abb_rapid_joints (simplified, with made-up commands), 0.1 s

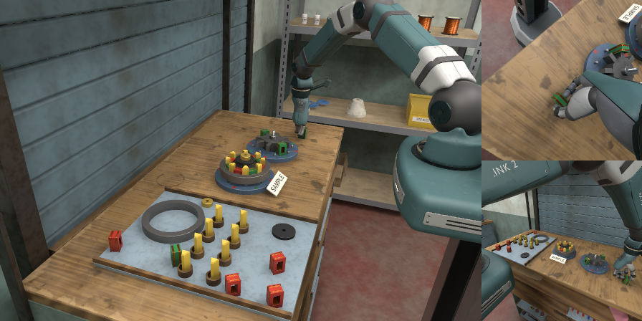R joints 49 56 76 48 -139, 432 -482 35, 0 -60 -80, 0 80 -60, 1, tips 17 41 122, 17 70 107, 6 43 74. Torso joints 656. Base. Camera 270 846 571, 25 -85 -46, -95 -30 3
MoveAbsJ [49.2,56.1,75.6,48.3,-139.1], v10, fine, tool0;
g_MoveTo 0.6;
Set_thumb [16.9,41.1,121.8];
Set_index [16.9,70.2,107.3];
Set_middle [6.3,43.2,74.2];
Set_torso [655.6];
Set_base [0.0,0.0,0.0];

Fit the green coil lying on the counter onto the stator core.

MoveAbsJ [49.2,54.3,76.0,49.6,-139.1], v80, fine, tool0;
g_MoveTo 0.0;
Set_thumb [17.1,44.1,120.6];
Set_index [17.1,69.3,107.2];
Set_middle [5.8,43.2,75.0];
Set_base [0.1,0.0,0.0];
